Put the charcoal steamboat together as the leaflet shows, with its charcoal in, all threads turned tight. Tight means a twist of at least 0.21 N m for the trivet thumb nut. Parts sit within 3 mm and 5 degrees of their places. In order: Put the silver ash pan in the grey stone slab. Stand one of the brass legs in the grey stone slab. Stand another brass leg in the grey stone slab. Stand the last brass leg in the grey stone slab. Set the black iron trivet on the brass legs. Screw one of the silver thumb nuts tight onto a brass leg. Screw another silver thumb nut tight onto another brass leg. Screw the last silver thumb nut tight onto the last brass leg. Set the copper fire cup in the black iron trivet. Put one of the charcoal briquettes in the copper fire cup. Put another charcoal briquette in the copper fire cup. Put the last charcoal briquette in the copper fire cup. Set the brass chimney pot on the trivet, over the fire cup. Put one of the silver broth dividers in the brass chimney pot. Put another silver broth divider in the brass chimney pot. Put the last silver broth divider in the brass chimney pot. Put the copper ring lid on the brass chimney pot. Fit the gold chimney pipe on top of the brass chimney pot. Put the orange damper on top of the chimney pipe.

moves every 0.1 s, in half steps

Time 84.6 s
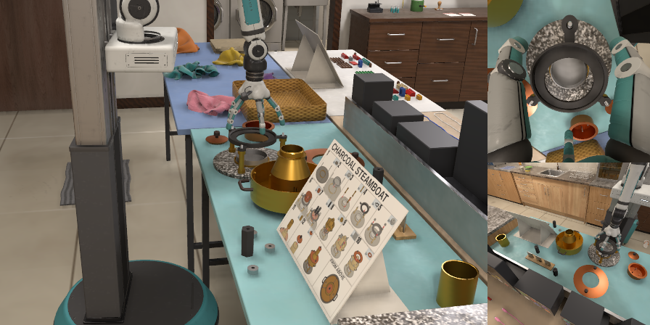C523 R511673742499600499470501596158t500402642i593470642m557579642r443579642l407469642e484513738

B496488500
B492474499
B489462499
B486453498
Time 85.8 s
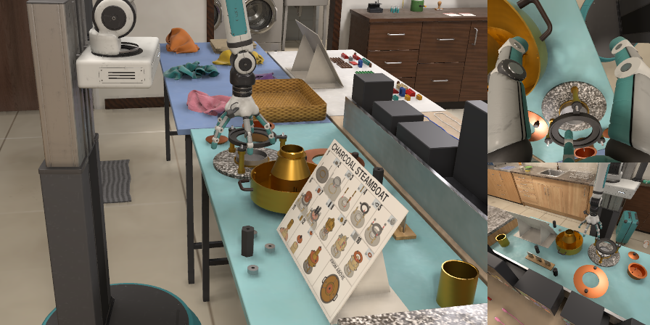C523 R501673698499600499471500596158t500402642i593470642m557579642r443579642l407470642e474513695

hold
hold
hold
R497478493t500502501i499500500m501501499
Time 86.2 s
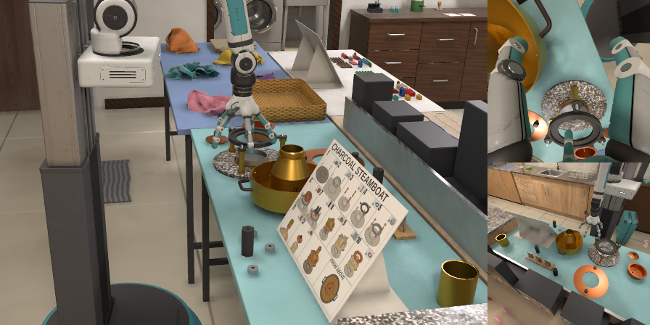C523 R502673700499600499471501596158t500402642i593470642m557579642r443579642l407470642e474513696

R499460487t500506503i496501502m499498501r502497502l503501502
R502456462t500509504i493502504m497495504r504495504l507502504
R505464433t500510503i490503504m495493505r506492504l510503504
R509482403500504500500t500509502i491503503m494492504r506491503l511504503
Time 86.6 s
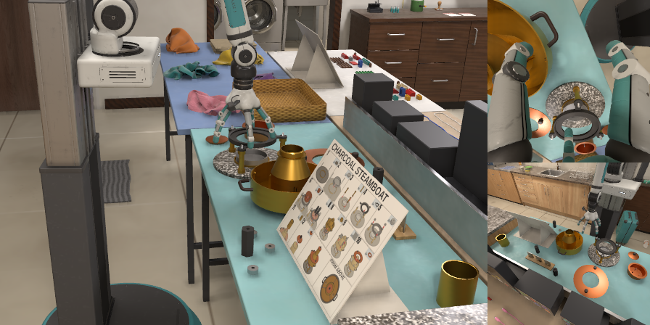C523 R502665692499600499471501596158t500410646i588472645m555576644r446575645l412471645e468507690

R511502387500506500500i491503502m494492502r506492502l509503502
R510518379500506500500i491503501m494492501r505493501l508503501
R510526379500504500500t500501500i490503500m494492500r506492500l509503500
R513530380t500503500i490503500m494492500r506491500l510503500
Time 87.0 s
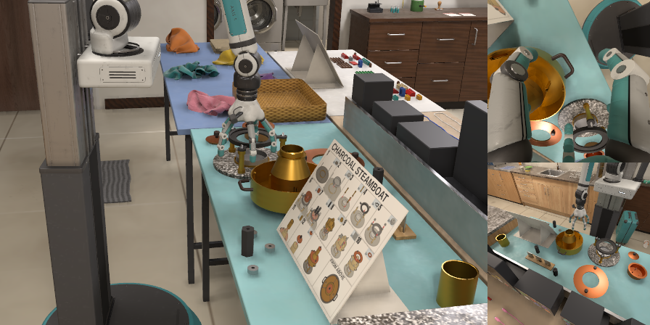C523 R505668668499600500475500597147t500416647i576475647m548565647r453565647l424475647e471510674

R511536381499502498500t500506500i490503500m494491500r507491500l511504500
R510540383499500498500t500509500i490503500m494491500r506491500l510504500
R511544385499498498500t500510500i489504500m493491500r507491500l511504500
R510550388497494499500t500509500i489504500m493491500r507491500l511504500
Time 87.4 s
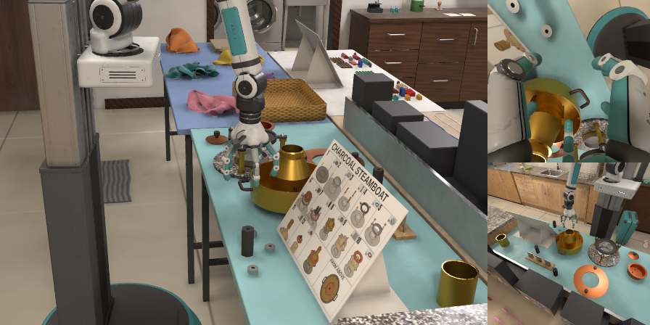C523 R508677643500600501475499597124t500425647i564479647m540555647r461554647l436480647e474519658

R508556390497494499500t500509500i489504500m493490500r507491500l511503500
R510562398500492500500t500509500i488504500m493490500r507490500l511503500
R510570409500490500500t500509500i488504500m493490500r507490500l512503500
R505574435497490499500t500509500i489504500m493491500r507490500l511504500
